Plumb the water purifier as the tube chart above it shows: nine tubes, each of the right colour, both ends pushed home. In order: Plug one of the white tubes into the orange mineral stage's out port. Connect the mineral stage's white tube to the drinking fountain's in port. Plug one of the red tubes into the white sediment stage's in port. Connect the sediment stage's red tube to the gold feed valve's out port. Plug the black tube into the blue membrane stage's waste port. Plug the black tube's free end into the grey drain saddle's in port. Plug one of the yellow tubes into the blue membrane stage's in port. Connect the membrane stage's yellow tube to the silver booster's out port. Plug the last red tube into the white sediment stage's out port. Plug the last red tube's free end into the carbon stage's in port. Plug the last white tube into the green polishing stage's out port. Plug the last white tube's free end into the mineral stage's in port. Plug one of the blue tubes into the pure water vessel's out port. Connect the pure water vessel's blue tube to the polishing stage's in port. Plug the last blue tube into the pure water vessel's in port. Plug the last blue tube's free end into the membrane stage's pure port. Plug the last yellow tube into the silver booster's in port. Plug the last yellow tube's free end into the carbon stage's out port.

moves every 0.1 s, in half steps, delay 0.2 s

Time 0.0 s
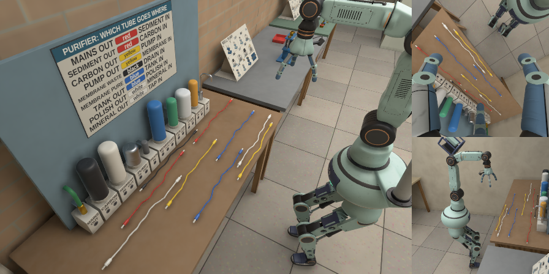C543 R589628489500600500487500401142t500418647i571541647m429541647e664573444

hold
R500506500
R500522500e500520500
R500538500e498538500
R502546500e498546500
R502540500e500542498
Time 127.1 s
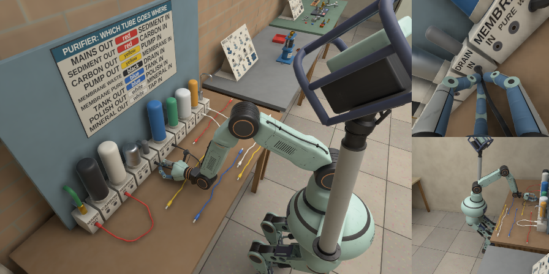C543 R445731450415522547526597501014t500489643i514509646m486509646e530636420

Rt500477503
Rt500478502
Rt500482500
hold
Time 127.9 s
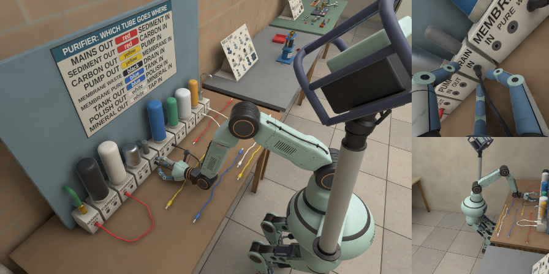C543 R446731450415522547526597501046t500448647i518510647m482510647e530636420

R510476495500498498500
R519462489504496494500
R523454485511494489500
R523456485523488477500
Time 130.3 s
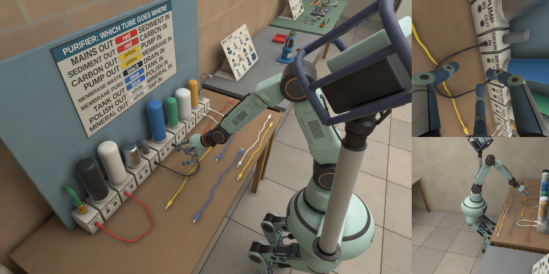C543 R473709454435572524474449582046t500448647i518510647m482510647e568598421

R522504529517474475500
R524504531513476475500
R524504531513474475500
R524506531513468475500
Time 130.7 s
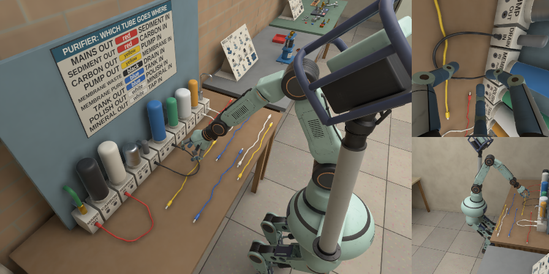C543 R478710459444580522450446568046t500448647i518510647m482510647e569597422

R524506531516460471500
R524504531520452469500
R522504529522446469500
R522506529520438469500
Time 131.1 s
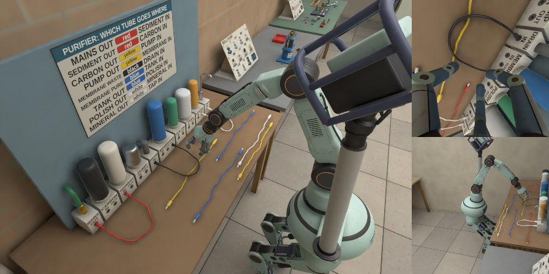C543 R484712466455588518424452545046t500448647i518510647m482510647e569598425

R522506531520436469500
R522504529518436471500
R524506527514436473500
R524506529512436473500
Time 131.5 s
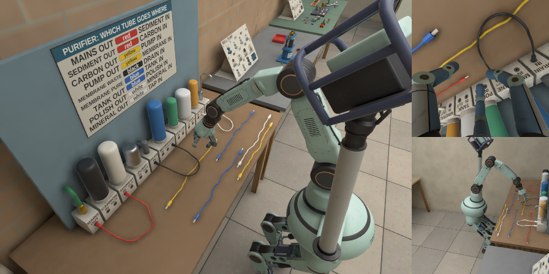C543 R489713472469594514405469498046t500448647i518510647m482510647e568600428

R522504531510440472500
R522506531505440474500
R522506529503440474500
R522506529501440476500
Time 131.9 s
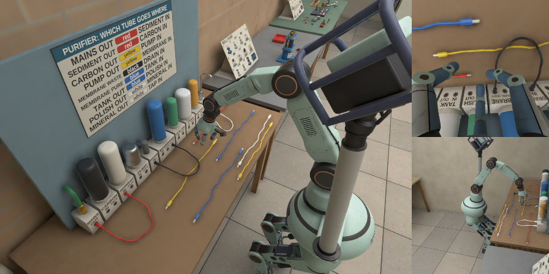C543 R495714478482598510413489452046t500448647i518510647m482510647e566602431

R522508529499444478500
R524520529497452480500
R524532531497462484500
R524548529496478492500
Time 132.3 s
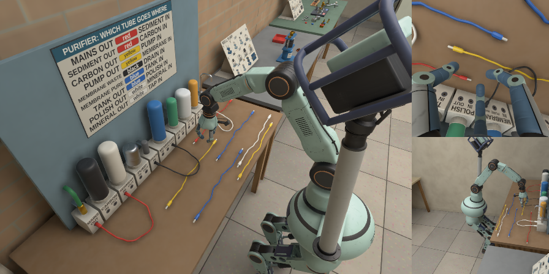C543 R501717485498600504444502417046t500448647i518510647m482510647e561608438

R524558527498490496500
R519548521
R511532515
R506518506
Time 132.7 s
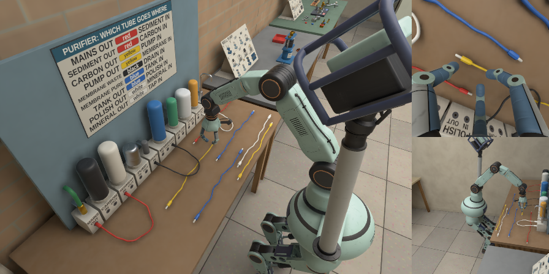C543 R506727491502600502454503411046t500448647i518510647m482510647e559613442

hold
hold
hold
R500516502
R498530506
